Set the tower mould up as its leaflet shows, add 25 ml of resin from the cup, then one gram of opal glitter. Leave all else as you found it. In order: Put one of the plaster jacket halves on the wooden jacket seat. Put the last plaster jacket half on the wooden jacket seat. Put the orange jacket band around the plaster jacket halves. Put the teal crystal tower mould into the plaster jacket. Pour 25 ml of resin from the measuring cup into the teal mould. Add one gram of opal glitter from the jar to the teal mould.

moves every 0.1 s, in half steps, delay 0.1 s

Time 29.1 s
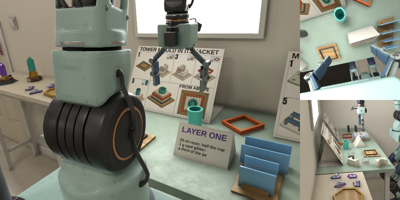C521 R516555419500600500585500447138e486449345

hold
B500502500
B500508500
B500517500
B501524500
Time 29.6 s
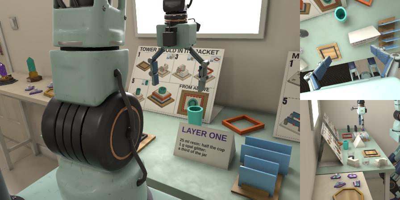C521 R514555420500600500584500447138e485449346

B501529500
B501531500
B501531501
B501528501
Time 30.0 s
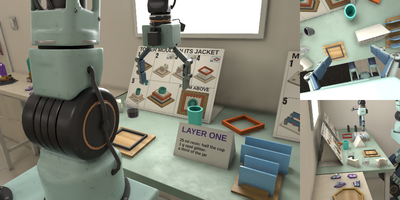C521 R503555427500600500585500447138e475449352

B500523500
B500517500
B500508500
hold
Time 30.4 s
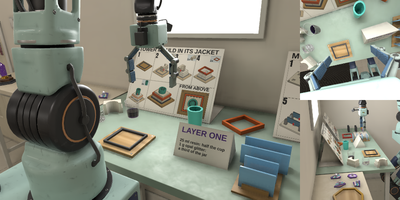C521 R495555433500600500585500447138e466449358

hold
hold
hold
hold
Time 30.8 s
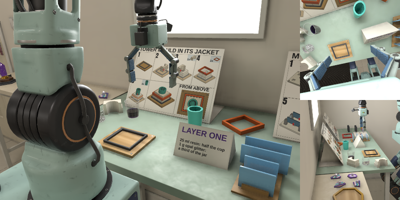C521 R496555432500600500585500447138e466449358

R486506505500492500500
R469512512500480500500
R448520520500468500500
R430526527500456500466
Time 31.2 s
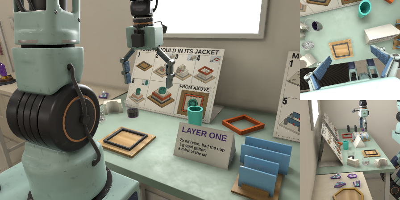C521 R491557434500600500589500455138e466449359

R418530531500448500500
R412532533501444502500
R407534537501442502500
R409534535500444500500
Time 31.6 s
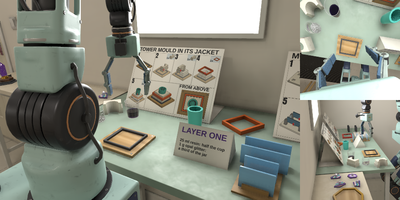C521 R473563441500600500600500494105e465450364

R409534535501444502500
R409536535501442502500
R409534535501442502500
R409534535501442502500
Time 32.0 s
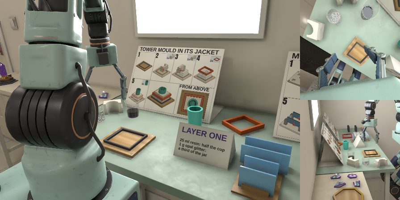C521 R454571449500600500593500536104e464453374

R409534535501444502500
R409534535501444502500
R410534534501442502500
R412534533501444502500
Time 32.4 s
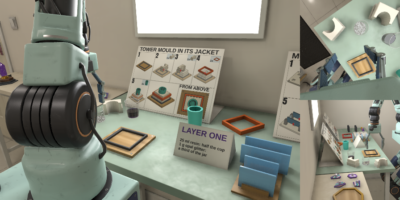C521 R434578456499600499569501572104e462459387

R415532533501446502500
R424528529501452502500
R442522523503464500500
R461514515503476500500
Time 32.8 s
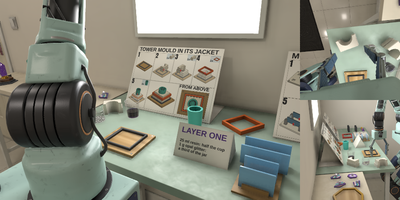C521 R416585463499600499537501593104e457468399

R481506508501488502500
hold
hold
hold
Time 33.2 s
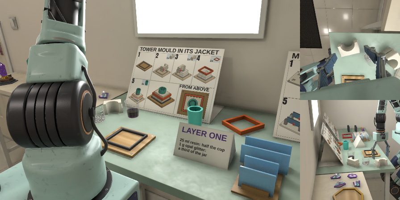C521 R412586464499600499529501596104e455471402

hold
R500518497
R499534493502500499500
R499542496
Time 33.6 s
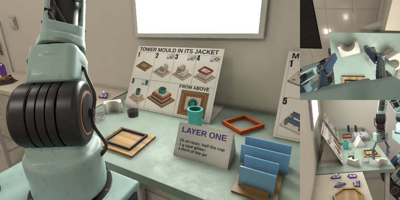C521 R412589464499600500530501596104e455471403

R499538498
R500524500
hold
hold
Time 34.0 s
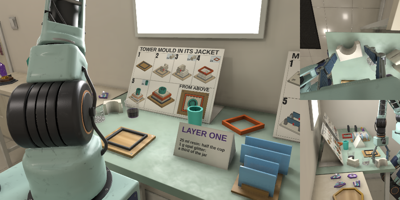C521 R412595464499600500530500596104e454474405

R500500500500500500465
hold
hold
hold
hold
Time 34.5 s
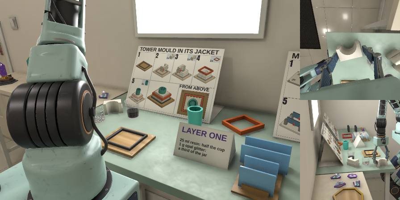C521 R412595464499600500530500596085e454474405

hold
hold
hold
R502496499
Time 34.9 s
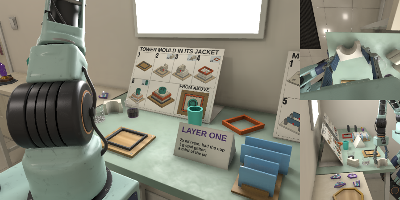C521 R412595464499600500530500596079e454474405

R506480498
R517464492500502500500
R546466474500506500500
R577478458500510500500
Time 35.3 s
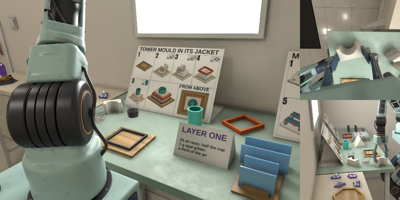C521 R414591463499600500530500595079e455471403

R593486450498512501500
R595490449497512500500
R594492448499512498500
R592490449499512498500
